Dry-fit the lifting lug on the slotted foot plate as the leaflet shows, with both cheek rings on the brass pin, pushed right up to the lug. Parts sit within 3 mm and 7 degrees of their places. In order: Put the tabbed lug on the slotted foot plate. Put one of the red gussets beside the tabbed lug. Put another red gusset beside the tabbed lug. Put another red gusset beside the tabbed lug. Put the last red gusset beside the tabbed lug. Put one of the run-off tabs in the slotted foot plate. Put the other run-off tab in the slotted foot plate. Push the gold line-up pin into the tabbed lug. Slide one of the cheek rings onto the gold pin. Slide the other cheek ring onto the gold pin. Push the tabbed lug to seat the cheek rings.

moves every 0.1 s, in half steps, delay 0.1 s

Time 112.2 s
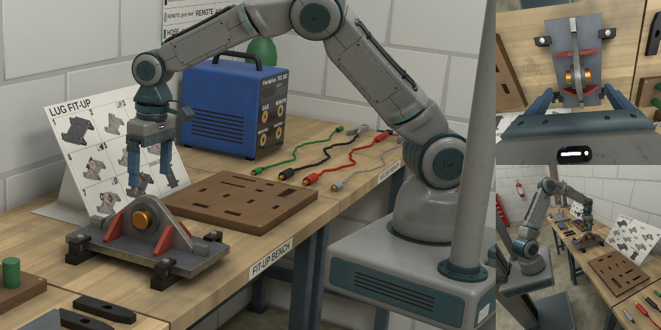C517 R457637660500600500452500412100e534541637

hold
hold
hold
hold
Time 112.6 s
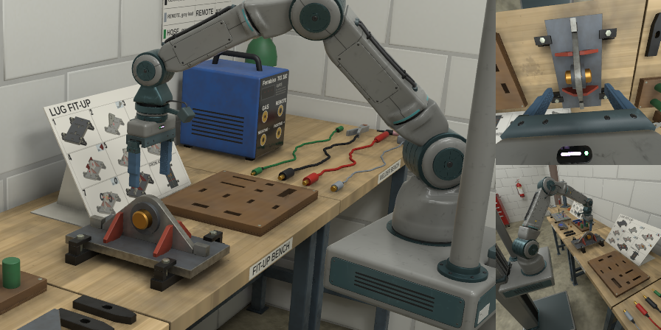C517 R457637661500600500452500412100e534541637

hold
hold
hold
hold
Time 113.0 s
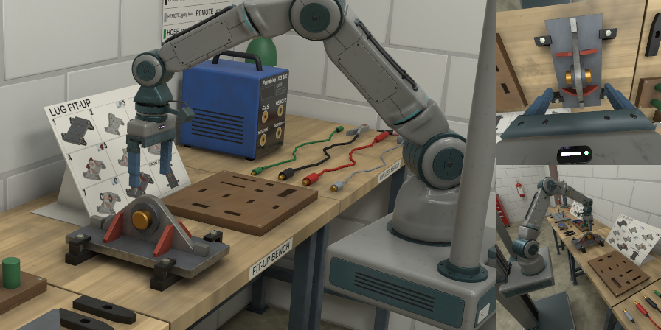C517 R457637661500600500452500412100e534541637

done
